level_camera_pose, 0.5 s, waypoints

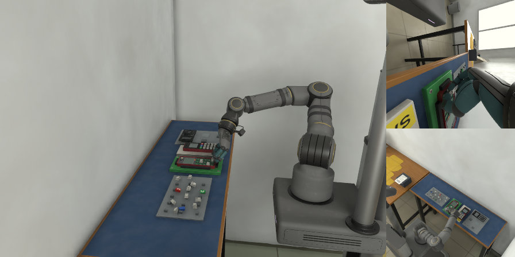R 68 513 1058, -57 82 -5, 8 0 -100, 4, tips 15 26 90, 15 49 92, 5 36 58. Base. Camera 538, 0 35 94, 100 0 0
R517628514443582495508500400004t500500500i500500500m500500500 B500500500

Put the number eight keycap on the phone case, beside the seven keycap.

R515624507478598503486499401000t500503499i501497499
